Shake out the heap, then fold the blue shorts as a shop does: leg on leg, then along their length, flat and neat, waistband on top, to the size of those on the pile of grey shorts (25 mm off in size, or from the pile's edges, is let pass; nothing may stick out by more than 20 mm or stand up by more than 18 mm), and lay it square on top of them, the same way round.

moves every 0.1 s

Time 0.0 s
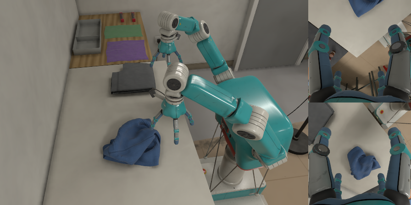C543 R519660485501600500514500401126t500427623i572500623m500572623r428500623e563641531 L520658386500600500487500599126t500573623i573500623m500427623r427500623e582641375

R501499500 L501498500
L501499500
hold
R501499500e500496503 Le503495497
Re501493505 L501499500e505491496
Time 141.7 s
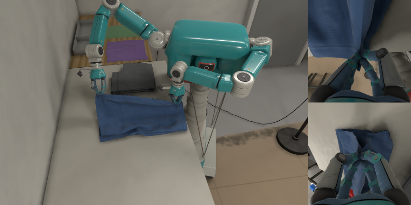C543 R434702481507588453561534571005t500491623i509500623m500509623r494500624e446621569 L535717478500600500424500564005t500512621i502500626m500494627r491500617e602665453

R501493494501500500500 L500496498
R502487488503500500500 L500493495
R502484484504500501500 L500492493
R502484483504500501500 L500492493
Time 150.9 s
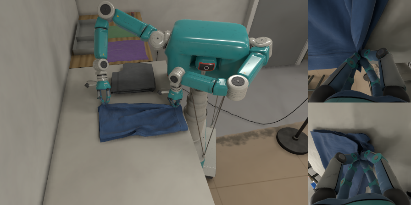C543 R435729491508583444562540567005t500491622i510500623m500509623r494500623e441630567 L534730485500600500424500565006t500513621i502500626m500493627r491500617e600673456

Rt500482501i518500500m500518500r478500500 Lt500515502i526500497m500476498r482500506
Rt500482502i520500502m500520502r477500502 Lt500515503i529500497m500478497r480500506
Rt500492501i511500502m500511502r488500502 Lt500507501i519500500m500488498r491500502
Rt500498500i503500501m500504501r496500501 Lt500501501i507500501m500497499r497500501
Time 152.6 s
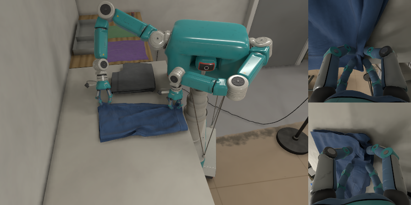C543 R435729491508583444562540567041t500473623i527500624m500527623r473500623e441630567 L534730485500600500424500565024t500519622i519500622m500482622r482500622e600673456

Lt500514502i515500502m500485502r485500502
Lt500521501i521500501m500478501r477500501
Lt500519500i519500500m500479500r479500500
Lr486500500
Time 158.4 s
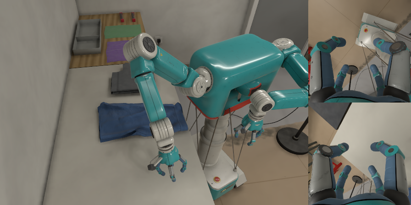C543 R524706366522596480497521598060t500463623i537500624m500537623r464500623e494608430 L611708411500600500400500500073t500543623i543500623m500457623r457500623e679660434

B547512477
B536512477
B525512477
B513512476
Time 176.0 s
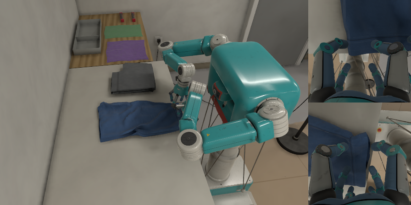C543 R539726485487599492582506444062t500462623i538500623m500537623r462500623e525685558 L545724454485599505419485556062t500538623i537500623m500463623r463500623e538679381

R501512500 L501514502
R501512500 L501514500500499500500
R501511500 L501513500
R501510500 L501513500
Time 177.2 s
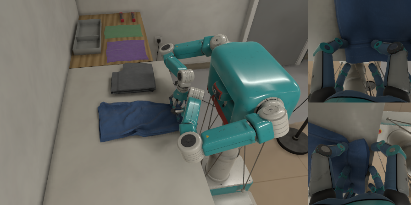C543 R539734486488599493583506444061t500463623i537500623m500537623r463500623e527690559 L545734454485599504418486556061t500537623i537500623m500463623r463500623e540684382

Rt500504500r505500500 Lt500495500i495500500m500505500r505500500
Rt500504500i495500500m500495500r505500500 Lt500495500i495500500m500505500r505500500
Rt500504500m500495500r505500500 Lt500495500i495500500m500505500r505500500
Rt500504500i495500500m500495500r505500500 Lt500495500i495500500m500505500r505500500
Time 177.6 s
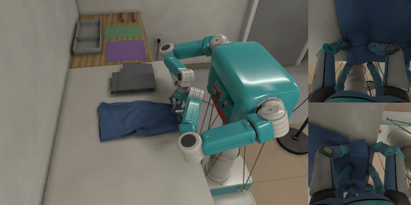C543 R539734486488599492583506444050t500468623i534500623m500531623r469500623e527690559 L545734454485599504418486556048t500531623i532500623m500469623r469500623e540684382

Rt500504500m500495500r505500500 Lt500495500i495500500m500505500r505500500
Rt500504500i496500500m500495500r505500500 Lt500495500i494500500m500500499r505500500
Rt500504500i496500500m500495500r505500500 Lt500495500i494500500r505500500
Rt500504500i496500500m500495500r505500500 Lt500495500i494500500r505500500
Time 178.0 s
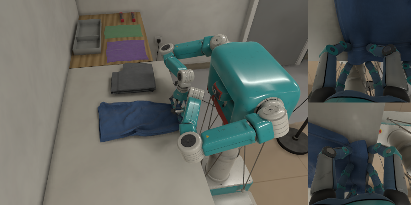C543 R539734485488599492583506444041t500473623i530500623m500526623r473500623e528690559 L545734454485599504418486556043t500526623i528500624m500470623r475500623e540684382

Rt500504501i496500501m500495500r506500500 Lt500494500i494500499r505500500
Rt500504501i496500501m500495500r506500500 Lt500494499i493500499m500499500r505500500
Rt500505500i496500500m500494500r506500499 Lt500493499i493500499m500499501r505500500
Rt500507499i495500500m500494500r507500499 Lt500493500r505500500
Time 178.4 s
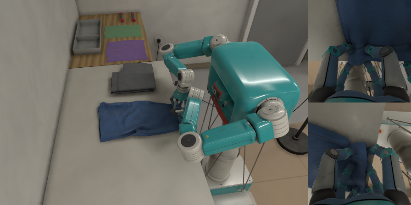C543 R539734485488599492583506444032t500477624i526500623m500522624r477500624e528690559 L545734454485599504418486556039t500522624i523500624m500469623r480500623e540684382

Rt500507499i494500499m500494499r507500499 Lt500494500i494500500r506500500
Rt500506500i495500500m500493500 Lt500494500i494500500r506500500
Rt500506500i495500500r507500500 Lt500494499i493500500r506500500
Rt500506499i495500500m500494499r507500499 Lt500497499i492500499r507500499
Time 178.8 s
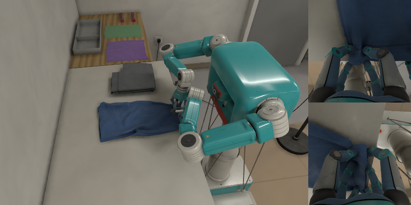C543 R539734485487599492583506444022t500482624i521500623m500517624r480500624e528690559 L545734454485599504418485556036t500518625i520500625m500469623r484500624e540684382

Rt500507499i495500500m500492499r508500499 Li491500499r508500499
Rt500507499i494500500m500492499r503500498 Li491500498r509500498
Rt500507499i494500500 Li491500498r509500498
Ri494500499m500492498 Li496500498r509500498
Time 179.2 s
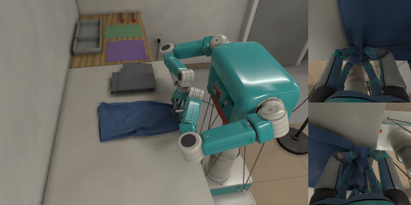C543 R539734485487599492583506444012t500487624i517500624m500512625r481500624e528690559 L545734454485599504418485556037t500519625i515500625m500468623r489500625e540684382

Rt500502499i493500499m500491499 Lr508500499
Rt500501499i492500499 Lr509500501
Rm500496498r502500499 Lr510500500
Rt500509496i488500494m500487493r511500496 Lt500492497i490500496m500508498r516500495
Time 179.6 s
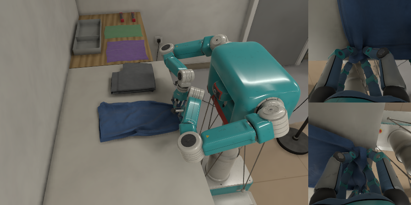C543 R539734485487599492583506444010t500486624i515500626m500509626r481500624e528690559 L545733455485599504418485556036t500518624i515500624m500468623r494500627e540684382

Rt500520488i473500481m500472479r526500485 Lt500481490i474500485m500525490r527500478
Rt500529480i462500467m500462465r537500472 L500501499t500472481i463500470m500537479r536500460
Rt500529478i462500465m500462462r537500469 Lt500471479i461500465m500535477r540500456
Ri463500466 Lm500520487r541500459
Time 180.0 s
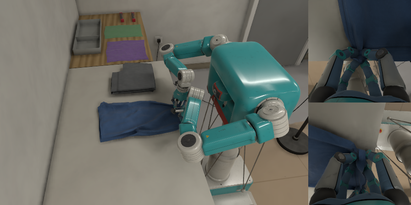C543 R539734485487599492583506444003t500490623i511500623m500506623r486500622e527690559 L545734455485599504419485556003t500513622i511500622m500496611r496500625e540684382

Rm500463463r534500471 Lm500509496
Lm500504499r543500459
Lr544500459
Li462500466m500505498
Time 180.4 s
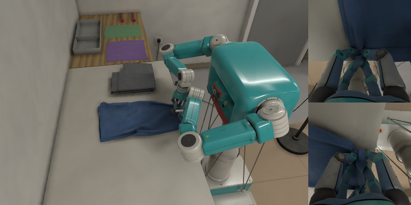C543 R539734485487599492583506444003t500490623i511500623m500506623r486500622e527690559 L545734455485599504419485556000t500513622i511500622m500500609r497500626e540684382

Lr544500457
R500497502 L501496499
R500489501 L500489499i462500466r545500456
R499481500 L499482500t500473480
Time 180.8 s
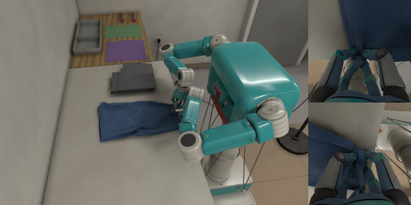C543 R539732485488599492583506444002t500490623i511500623m500505623r487500622e527689558 L545732455485599504419486556000t500513622i511500623m500501609r497500626e539683382

R499477499 L499477500
R499475499 L498475500
R498474499 L498475500r546500456
R497474499e492477497 L497474499e496482500
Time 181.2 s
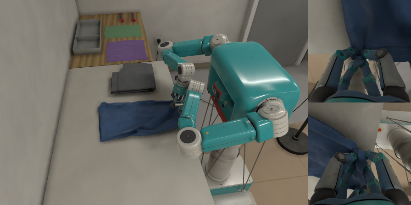C543 R538722485488599492583506444002t500490623i511500623m500505623r487500622e524684556 L544722455485599504418486556000t500512622i511500623m500501609r497500627e538677383

R496474499e491468499 L495474499i462500466e495473498
R494473498e492469499 L494474499e495471498
R493473499e495476499 L494474499
R493473499e496477499 L494474498
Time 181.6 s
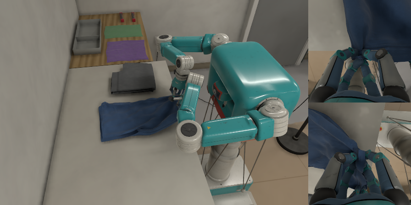C543 R535712484488599492583506444002t500490623i511500623m500505623r487500622e521672556 L541712454485599504418486556000t500512622i511500623m500501609r497500627e536667382

R493474498e497472499 L493474498
R493476498e498472501 L493476498r547500455e499481498
R493477499 L493477499e500473498
R493478499 L493478499e500476496
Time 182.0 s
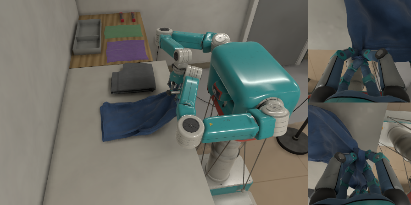C543 R532702483488599492583506444002t500490623i511500623m500505623r487500622e520661556 L538702454486599504418486556000t500512622i511500623m500501609r497500627e536658381

R494479499 L493479498e501481498
R496484499 L496485498
hold
L501498500
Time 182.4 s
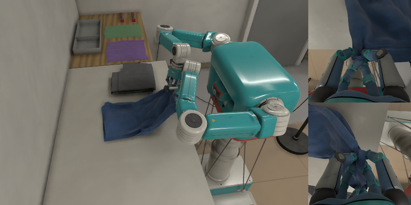C543 R530695483488599492583506444002t500490623i511500623m500505623r487500622e520657556 L535695453485599504418486556000t500512622i511500623m500501609r497500627e536653380

R500499500
hold
hold
hold
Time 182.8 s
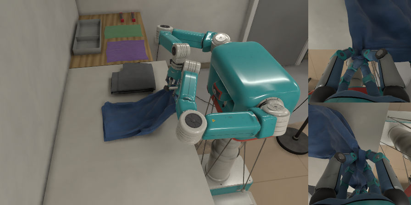C543 R529696483488599492583506444002t500490623i511500623m500505623r487500622e520657556 L535695453486599504418486556000t500512622i511500623m500501609r497500627e536653380

hold
R501489501499500500500e502487503 L501490500
R501480501499500499500e503476505 L501480500501501499500
R501475500499500499500e503477503 L501474499502501499500e501493499
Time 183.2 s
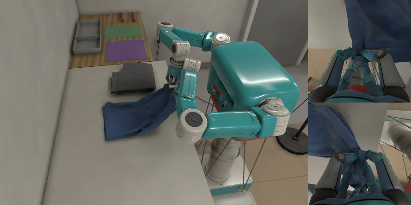C543 R529692483488599491583505444002t500490623i511500623m500505623r487500622e520652557 L535692453486599505419486556000t500512622i511500623m500501609r497500627e536651380

R502474499499500498500 L501474499502500499500e501489498
R501474500498500498500e501494500 L501475499502500499500e502485498
R500475500498500498500e502489502 L500476500502500499500e504480496
R496479499 L496479499501500499500e504480495
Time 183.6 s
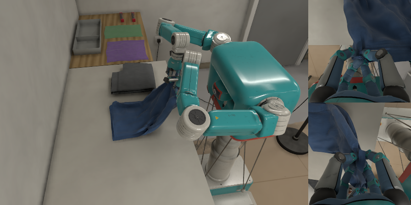C543 R529682483491599489583501444002t500490623i511500623m500505623r487500622e521646557 L535682453488599508419485556000t500512622i511500623m500501609r497500627e537645379

R490483498 L490483497e504484495
R484487496 L484487496
R481490495e500494498 L480490495
R479490495e502488499 L478490495
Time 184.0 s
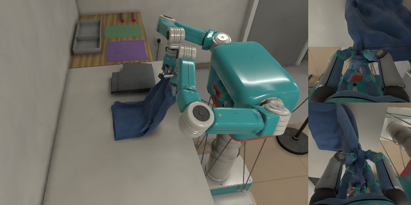C543 R523676481492599489583501444002t500490623i511500623m500505623r487500622e521643556 L529676451489599508418486556000t500512622i511500623m500501609r497500627e538640377

R481492496e502489498 L481492496501500500500
R489495498 L489496498
hold
L501499500
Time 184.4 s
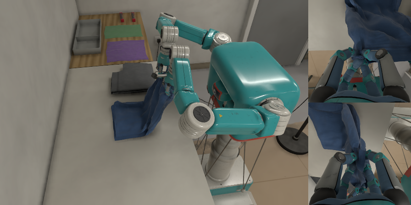C543 R517674480492599489583501444002t500490623i511500623m500505623r487500622e522640555 L523674450489599509418486556000t500512622i511500623m500501609r497500627e538640377

hold
hold
R500499500
hold
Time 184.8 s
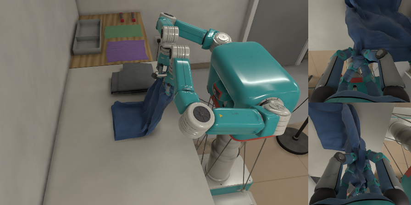C543 R517674480491599489583501444002t500490623i511500623m500505623r487500622e522640555 L523674450489599509418486556000t500512622i511500623m500501609r497500627e538640377

B502500500
B512500500
B527500500
R497500500500500499500 B540500499
